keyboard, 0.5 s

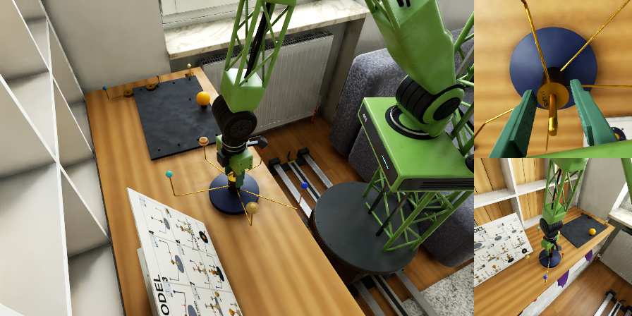R -3 707 543, 0 100 0, 55 0 -84, 46. Base. Camera 786, 1 75 66, 100 -1 0

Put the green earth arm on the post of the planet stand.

> r33
